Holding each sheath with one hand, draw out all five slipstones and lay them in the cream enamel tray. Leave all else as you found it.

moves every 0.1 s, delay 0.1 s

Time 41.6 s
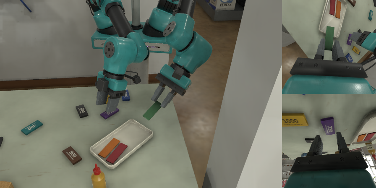C536 R463628417473592473571500430042 L508617405444571457422472556024

R481493516 L502512491495506486500
R476497521 L486512481493508486500
R475500524 L476508479493507489500
R479500524 L476505482494505493500
R485500518 L482502488495503496500
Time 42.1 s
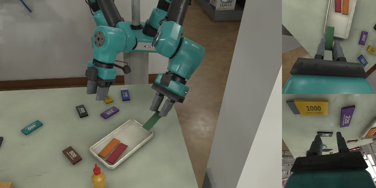C536 R453625426473592472571500430042 L506623399456579457425494565024

R492500511 L489501494497502498500
R497501505 L496500497
hold
hold
hold
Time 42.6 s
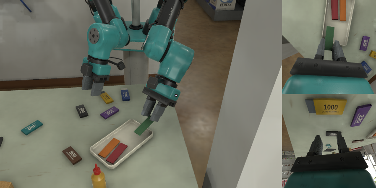C536 R449625432473592473571500430042 L501623395458578454427500568024

hold
L497501495
L493503489499500500500
R499500500 L489507485498500501500
L489508485
L493511491499500501500
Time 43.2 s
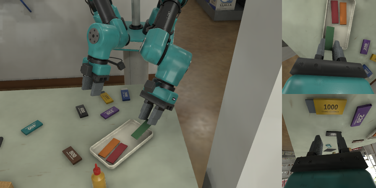C536 R449625432473592473571500430042 L498625392457577453427500568024

L498511497
L500510499
L500508500500500500510
L500503500500500500505
hold
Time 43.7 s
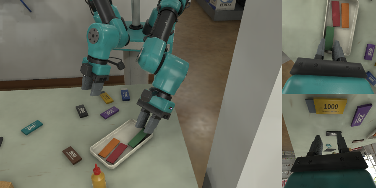C536 R449625432473592473571500430042 L496630389456577453427500568025

L500500500
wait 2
R503500501500498500500 L501496500
R507500502501494499500 L501492501
R515501504502487499500 L502486502
R523502506503479499500 L502483503
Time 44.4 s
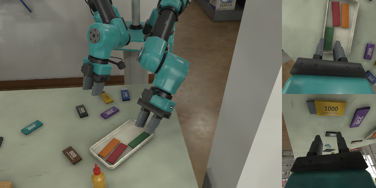C536 R450625432475593472574500433042 L497628389456577453427500568029

R531502510503473498500 L502486502
R534502512502469498500 L501492501
R535502513501467499500
R535501513500468499500
R531500513499471499500
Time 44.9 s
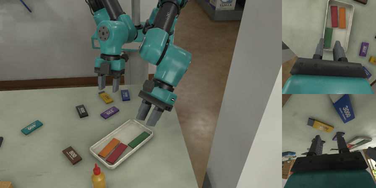C536 R466627438492594468597501478042 L497623390456577453427500568029

R525500512499476499500
R517499508499483500500
R510500504499491500500
R504500502500496499500
hold
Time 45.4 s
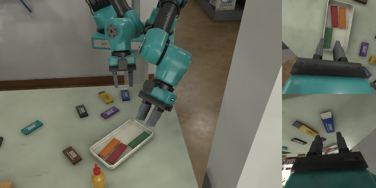C536 R478626443505594465599501516042 L497623390456577453427500568029

R500500500500500500500
R500500500
hold
hold
R500502499
R500505498
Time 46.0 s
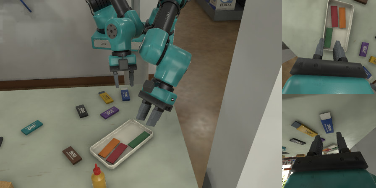C536 R478626443506594466599500517042 L497623390456577453427500568029

R501510496
R502515495
R502518494500499500500
R501516494
R501513496
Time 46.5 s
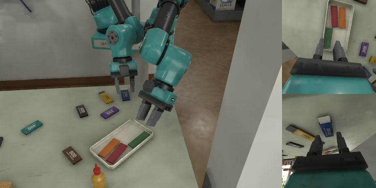C536 R479632441506594466598500517042 L497623390456577453427500568029

R501507497
hold
hold
R500500500500500500460
R500500500500500500460
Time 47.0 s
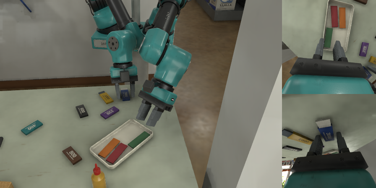C536 R479636439506594466598500518042 L497623390456577453427500568029

R500500500500500500463
hold
hold
hold
R500494500 L500499500500500500513
R500488500
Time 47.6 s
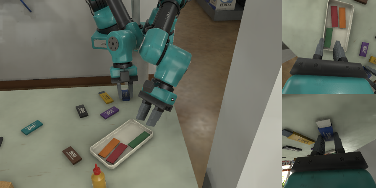C536 R479636439506594466598500518028 L497623390456577453427500568029

R499481500500501499500
R496477501502503498500 L501500502501498502500
R489481502505508494500 L505497506503495507500
R484491503508513489500 L510493511506492512500
R481497504512518483500 L513489519509487519500
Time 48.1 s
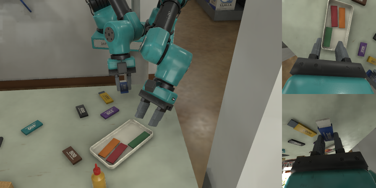C536 R477627440508594468599495512028 L498622391454576453425495565042

R484498506515520478500 L514487526512482526500
R491499505516520473500 L510484530514480529500
R499499501516518470500 L504484532516479530500
R506498495515517467500 L497484534518478531500
R510496490512516465500 L493486534519478530500
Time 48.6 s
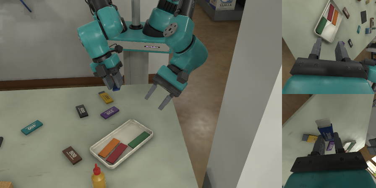C536 R471626442541590484585456472028 L503615405438561450422447533042

R510493483509515463500 L487488534519478529500
R508491476507515462500 L481490534520478529500
R504490471504514463500 L477493534522479529500
R499489469502513465500 L474495534523480527500
R495492473500510473500 L472499531522481524500
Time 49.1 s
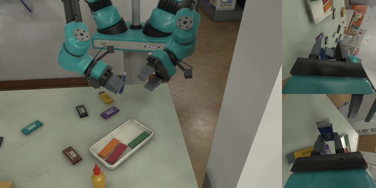C536 R475622432584549478531422445028 L496609423432544442460411479042

R494495480499508481500 L473501528521483520500
R496498489499505489500 L479502521516488514500
R498499496 L486502514510493509500
L493502507
L497501502501500502500
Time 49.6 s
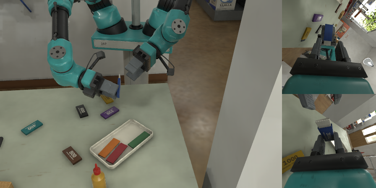C536 R474619423592522468500417444028 L484609436434542438498417445042

hold
L500500500
hold
hold
L499501499
L497502497
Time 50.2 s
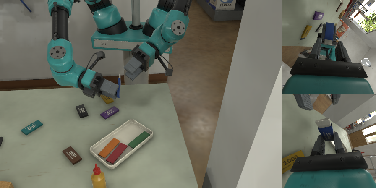C536 R474619423592522468500417444028 L483610436434542438500417444042

L493504494
L491505492501500500500
L491505492
L492503493
L495503496
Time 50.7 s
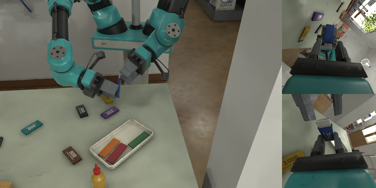C536 R474619423592522468500417444028 L479612433434542438500418443042

hold
hold
hold
L500500499500500500460
L500500499500500500460
L500500500500500500464
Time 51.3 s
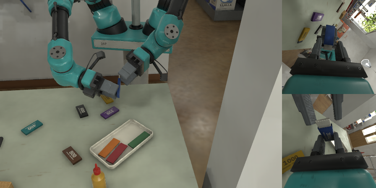C536 R474619423592522468500417444028 L479612432434542438500418443036

hold
hold
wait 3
L500497504
L501493509
L501486519
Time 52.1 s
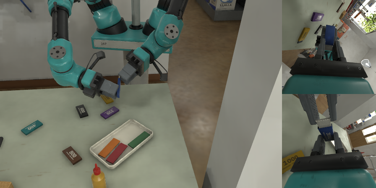C536 R474619423592522468500417444028 L479612433434542438500418443024

L502481528
L502477533
L502478531
L502485522500501499500
L504492512499502498500
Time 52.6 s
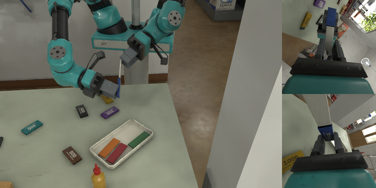C536 R474619423592522468500417444028 L480602447434542438500417444024

L511499503495504495500
R500500501 L519503496492507491500
R502502505500498505500 L526507492489510487500
R504503511500495511500 L530509489487512483500
R506506521501492520500 L531511487486513481500
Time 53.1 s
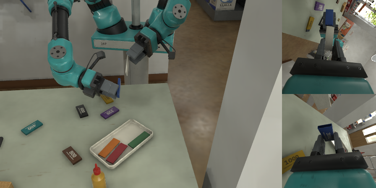C536 R474620424592524468503417444028 L487602448433544440483413454024

R504509528500489528500 L528511485486514481500
R500510530498487534500 L525511483486514481500
R495511528496485537500 L521512480487514481500
R491508522493485538500 L518512478487514481500
R489506516490485537500 L514512477487515481500
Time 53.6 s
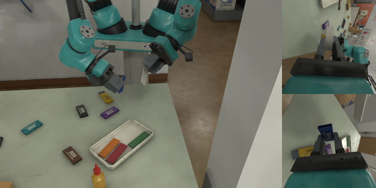C536 R474624438573567484554431452028 L502608439435553445445418486024

R492503509487483536500 L511512475486515481500
R496501503486482534500 L507512473486515481500
R504500498484481531500 L503512471487515481500
R511500495483479527500 L499512470487515481500
R518502494485480522500 L495513468487516481500
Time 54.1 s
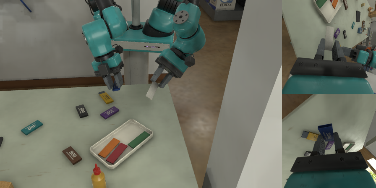C536 R471626441525595480595472488028 L507614426440562449421443524024

R519505495488483517500 L490512467487516481500
R515510497492488511500 L486511467487515481500
R509514499495493505500 L482511469487515482500
R503518500 L479510472488514484500
R501519500500499500500 L480508477490511487500
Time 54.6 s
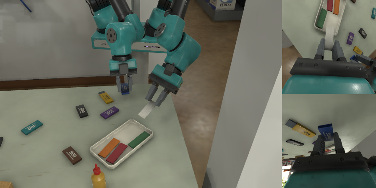C536 R479630439506594466599500517028 L502621408448570450420482557024

R500514500 L485505484493507491500
R500507500 L491503491496504495500
R500503500 L496500497
L498500499499501500500
hold
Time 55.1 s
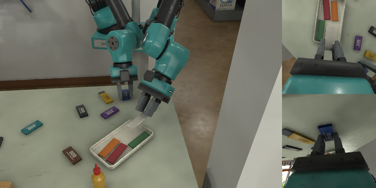C536 R479636439506594466598500518028 L496623401453571449426500568024

hold
hold
R500500500500500500514 L496502495499499501500
L493504490497498502500
R500500500 L491509487497497502500
